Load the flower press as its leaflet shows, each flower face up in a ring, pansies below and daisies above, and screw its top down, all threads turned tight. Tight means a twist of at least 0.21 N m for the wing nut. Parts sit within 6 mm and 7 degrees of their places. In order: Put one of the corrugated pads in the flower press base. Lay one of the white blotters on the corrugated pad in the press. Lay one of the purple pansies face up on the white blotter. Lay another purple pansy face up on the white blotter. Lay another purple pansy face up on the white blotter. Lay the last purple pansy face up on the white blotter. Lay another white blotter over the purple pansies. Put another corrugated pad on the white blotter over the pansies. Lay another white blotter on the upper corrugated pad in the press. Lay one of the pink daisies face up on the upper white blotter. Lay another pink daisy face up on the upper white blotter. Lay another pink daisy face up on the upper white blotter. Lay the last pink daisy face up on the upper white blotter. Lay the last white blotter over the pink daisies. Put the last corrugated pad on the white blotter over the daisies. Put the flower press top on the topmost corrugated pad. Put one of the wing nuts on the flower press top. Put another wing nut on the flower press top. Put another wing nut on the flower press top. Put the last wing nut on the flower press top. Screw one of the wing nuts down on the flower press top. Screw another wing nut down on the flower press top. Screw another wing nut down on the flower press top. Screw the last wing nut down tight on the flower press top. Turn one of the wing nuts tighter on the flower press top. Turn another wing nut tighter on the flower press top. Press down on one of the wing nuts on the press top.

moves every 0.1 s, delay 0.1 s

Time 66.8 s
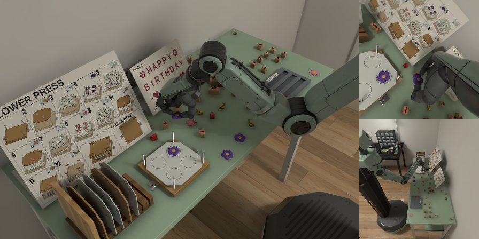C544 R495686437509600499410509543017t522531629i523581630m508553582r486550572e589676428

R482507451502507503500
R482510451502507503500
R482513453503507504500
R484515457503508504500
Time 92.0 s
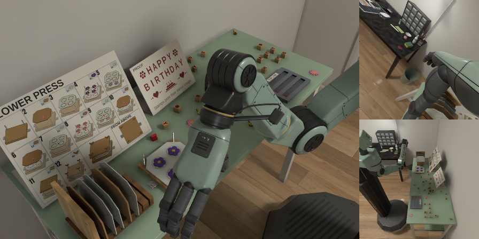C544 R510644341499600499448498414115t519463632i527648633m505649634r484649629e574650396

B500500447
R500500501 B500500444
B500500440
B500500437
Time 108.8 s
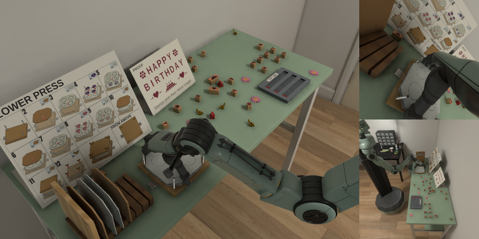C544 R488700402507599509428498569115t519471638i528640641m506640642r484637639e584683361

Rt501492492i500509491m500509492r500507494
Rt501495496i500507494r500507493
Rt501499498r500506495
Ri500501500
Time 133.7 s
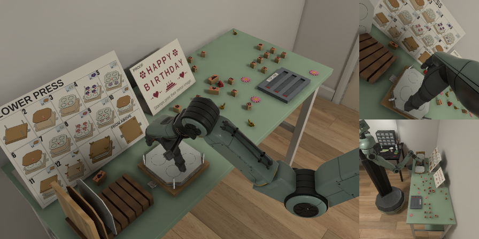C544 R488685401505600507427499568082t520487647i520624649m508553593r486549584e578679363

hold
Rr500499498
hold
hold
R502500501t500502501i500499500
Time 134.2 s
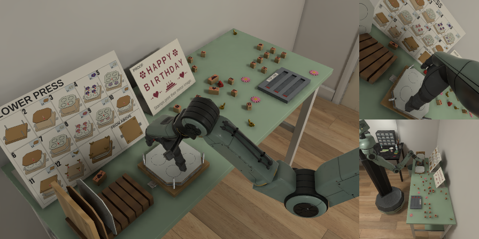C544 R488685401505600507427499568082t520487647i520624649m508553590r486548580e578679363

R510499508t500509501i500496501
R520498517t500512501i500493501
R530497526500499500500t500514501i500493500
R537496532499498500500t500511500i500494499
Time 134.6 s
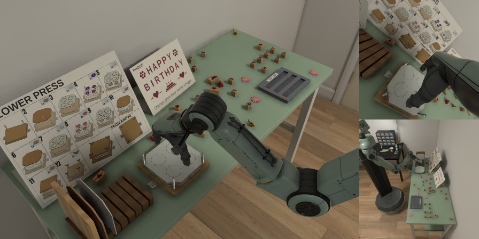C544 R496684408505600507426499568065t520499649i520613652m508553590r487548580e583681366

R541497534499498500500t500511500
R541498534499498500500t500510498i500496499
R541499534t500511492i499493500
R542500535500499499500t501511484i499491496
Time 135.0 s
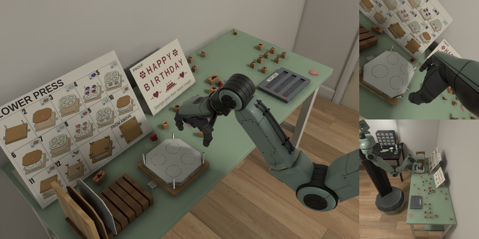C544 R514683423504600506424499565048t520513647i520607650m508553590r487548580e592685373

R542501534500498499500t502510482i500489491
R542501534499498499500t501504490i501490486
R542502535t501504494i502491484
R542502534500499499500t501503498i501496496
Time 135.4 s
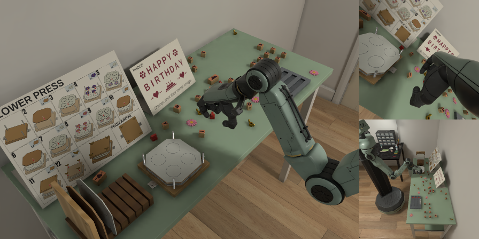C544 R533684439504600505423500564031t521522631i521592636m508553590r487548580e602687379

R542502533500499499500t501506497i500500503m500500498r500500498
R542503534499499499500t500501499i500499497m500500499r500501500
R542503534499499499500t499497503i500501499
R542502533500499499500t499498503i500498498m500500499r500500499
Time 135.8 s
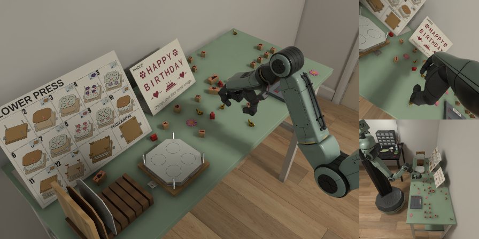C544 R551685453505600504421501562027t522525629i521590633m508553589r486549579e610687385

R543502533500498500500t500503500i501496499m500500496r500500496
R543503533t500506498i501494498
R543503533500499499500m500500496r500500496
R542502533501499499500t501498499i500504498m500500504r500500504
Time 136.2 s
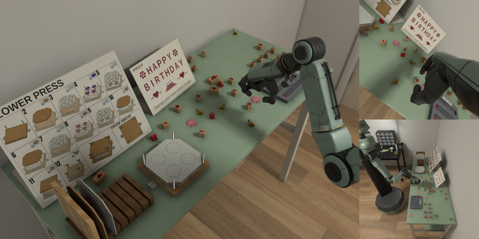C544 R570686468505600504420502560022t522528629i522586633m508553585r487549575e618686392

R542503533500499500500i499505500
R543503532500498500500t500498500i500500498
R544502532t499498500i500499499r500500501
R543503532501499500500t500499500
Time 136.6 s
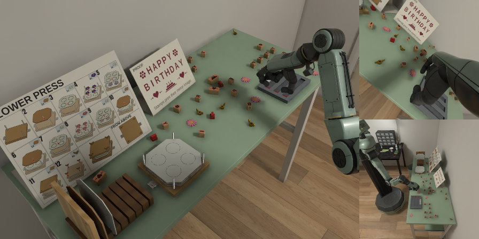C544 R589687482505600504418501558025t522526629i522588631m508553589r486549580e626683400

R543503532501499500500i500500499
R543503532500499500500
R544503532500498500500
R544503532501498501500
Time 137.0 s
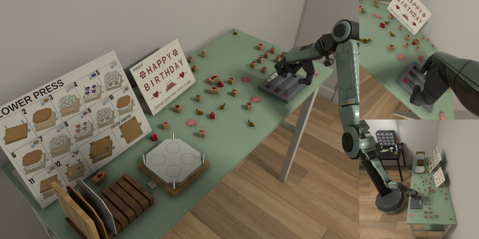C544 R608689497504600504417501555026t522525629i522588630m508553589r487549580e634677409

R543502531
R543502531501499500500
R543503532501498500500
R543504532501498500500
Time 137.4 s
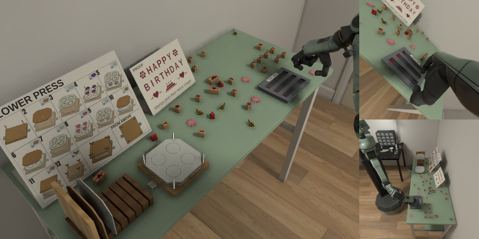C544 R627690511502600505415500553026t522525629i522588630m508553589r487549580e644668419

R541505530501498500500
R539505529501498500500
R532506526501498501500
R524508523501498501500
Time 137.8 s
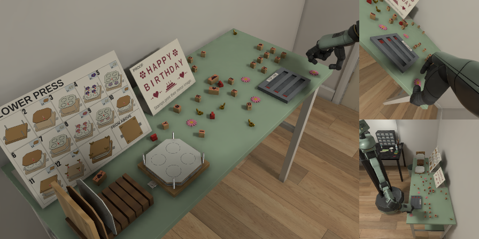C544 R644693524501600505414498550026t522525629i522588630m508553589r487549580e654655429

R512512518
R500513512501499499500
R495509506
hold
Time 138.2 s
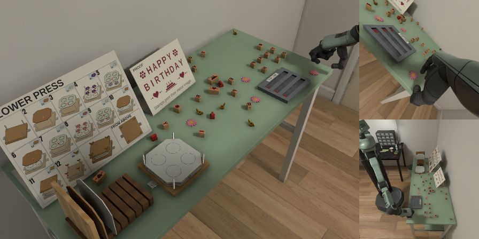C544 R647698529501600505413498549026t522525629i522588630m508553589r487549580e655649433

R499500501
hold
hold
hold
R499500500
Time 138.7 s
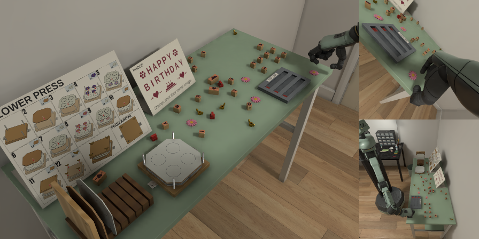C544 R647698530501600505413498549026t522525629i522588630m508553589r487549580e655649433

R498501500
R492504502
R483508504
R481514504
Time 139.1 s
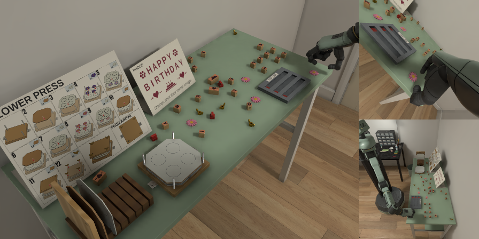C544 R643700531501600505413498549026t522525629i522588630m508553589r487549580e653649433

R486519503
R494519502
R499515501
R500509500
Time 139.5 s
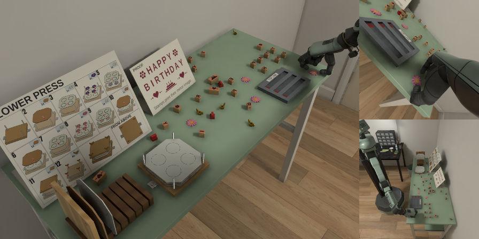C544 R639707531501600505413498549026t522525629i522588630m508553589r487549580e651649434

R500503500
hold
Ri500501501
Rt500501500i500500501
R499502500t500505500i501496501
hold
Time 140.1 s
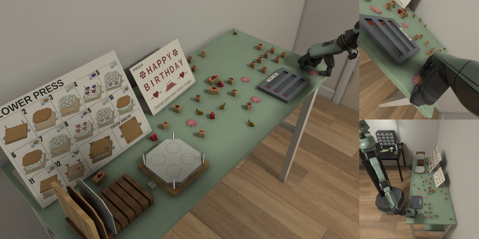C544 R639708532501600506413498549026t522525629i522587630m508553589r487549580e651649434

R501502499t500505500i500495500
Ri500495500
Ri500495500
Rt500502500
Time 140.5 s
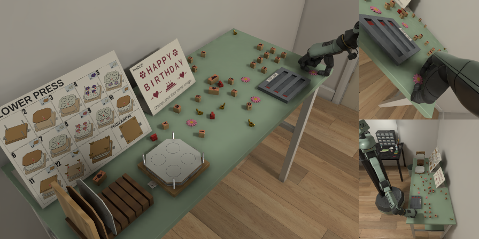C544 R639708532501600506413498549018t522530629i523582630m508553589r487549580e651649434

Rt500498500i500499500
Rt500500499i500499499m500500497r500500497
Rm500500496r500500496
Rt500502500i500498500
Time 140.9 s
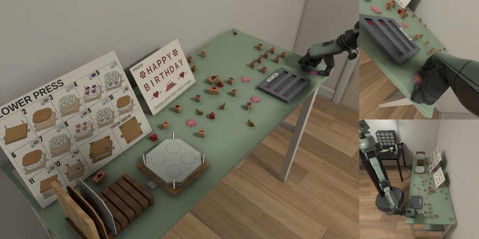C544 R639708532501600506413498549018t522530628i523581630m508553588r487549578e651649434

Rm500500496r500500497
Rm500500496r500501497
R500502500i500497500
Rt500502499r500501498
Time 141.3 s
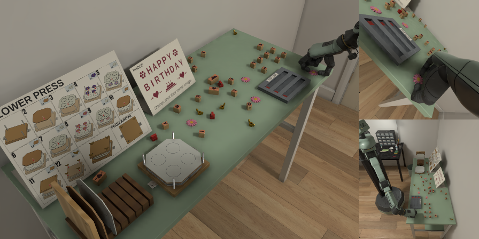C544 R639708532501600506413498549017t522530629i523581630m508553583r487549574e651649434

R499500500
R499498500
R500493500
R500489500
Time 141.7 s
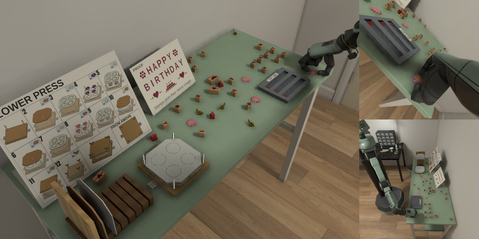C544 R639707532501600505413498549017t522531628i523581631m508553582r486550573e651649434

R500486500
R500485499
R500487500
R500491500
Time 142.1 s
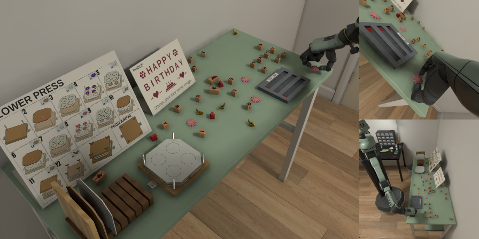C544 R639701531501600506413498549017t522531628i523581631m508553582r486550573e651649434

R500495500
hold
R501500500
hold
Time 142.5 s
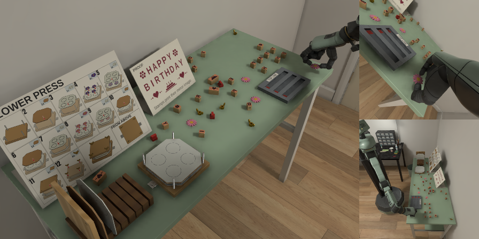C544 R639699531501600505413498549017t522531628i523581631m508553582r486550573e651649434

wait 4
R499500500
hold
hold
R490497493500498500500
R478494485499496501500
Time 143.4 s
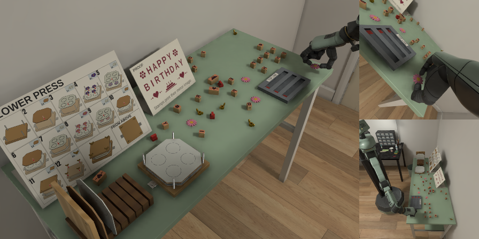C544 R637699530501600505412498548016t522531628i523581631m508553582r486550573e650650433

R467492478498494500500
R460491473498493500500
R456492470499493500500
R455493469499493501500
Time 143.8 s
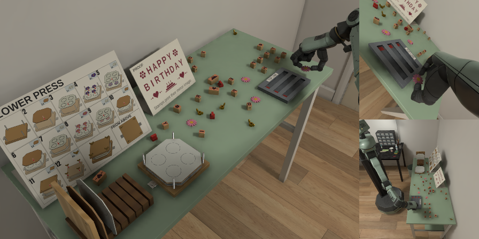C544 R621695519500600504408499539016t522531628i523581631m508553582r486550573e642660427

R455494469498493501500
R456495468498493500500t500501500i500496498m500500499
R456496468498492500500
R455496468498492501500
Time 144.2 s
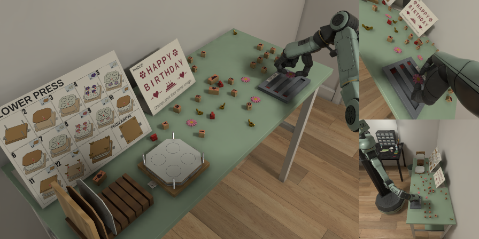C544 R604693507500600503405499531016t522531629i523580631m508553581r486550573e636667422

R455496468499493501500
R456497467499493500500
R456497467499493500500
R456497467499493501500
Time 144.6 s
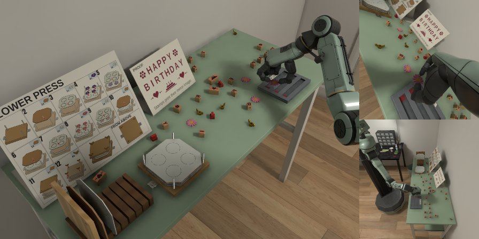C544 R582691491500600502402500519017t523531629i523580630m508553581r486550573e625673413

R457497467499493501500
R457497467499494500500
R457497467499494500500
R457497467500493501500
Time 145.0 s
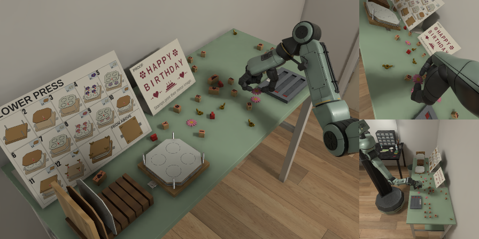C544 R563690476500600502400500509017t523531629i523580630m508553581r486550573e616677407

R458497467500493501500
R458497466499493501500
R458497466499494501500
R458496467500494501500
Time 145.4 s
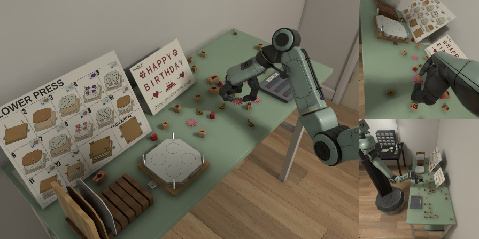C544 R544689461499600502400499499017t523531629i523580630m508553581r486550573e608678401

R458496466500493501500
R458496466500493501500
R458496466500494501500
R458496466500494501500
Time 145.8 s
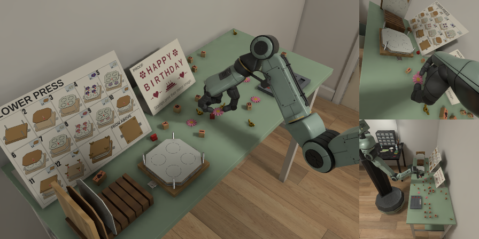C544 R526687446498600502401499489017t523531629i523580630m508553581r486550573e599678396

R458497466501494501500
R458497466501493501500
R460496465500493501500
R461495466500493501500
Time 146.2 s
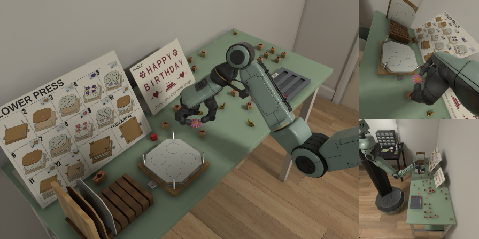C544 R507686431498600503402499479017t523531629i523580630m508553581r486550573e589676391

R464495469501493501500
R469496474501492501500
R481501484501494501500
R492505493500496501500
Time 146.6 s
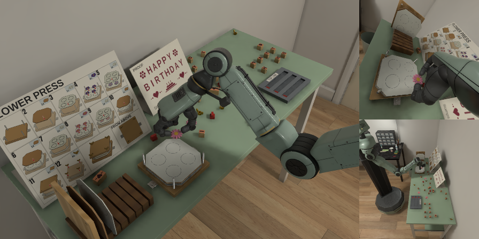C544 R494685420497600504405499469017t523531629i523580630m508553581r486550573e582673388

R498505498500498501500
hold
hold
hold
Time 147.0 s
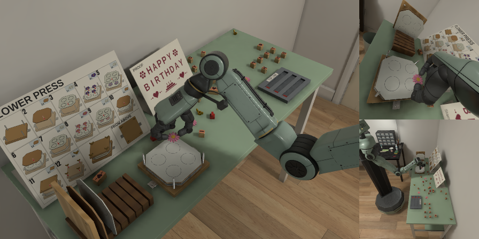C544 R493686419497600504406498467017t523531629i523580630m508553581r486550573e582673388

hold
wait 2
R501499500
hold
R501500500
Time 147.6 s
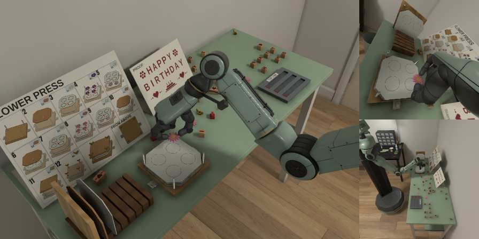C544 R494686419496600504405498467017t523531629i523580630m508553581r486550573e582673388

hold
hold
R500509500
R500518501
R500523501
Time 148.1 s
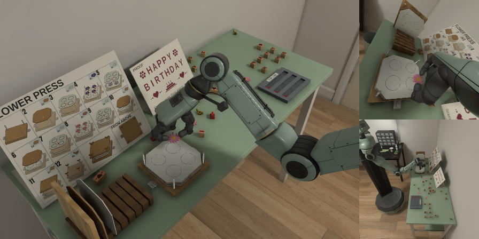C544 R494688419497600504405498467017t523531629i523580630m508553581r486550573e582674387

R500522500
R500518500
R500513500
R500506500
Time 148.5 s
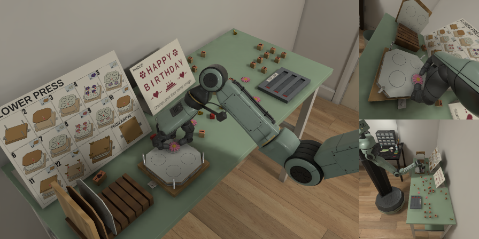C544 R494698419497600504405498467017t523531629i523580630m508553581r486550573e585677385

hold
hold
R499500500
R498500500
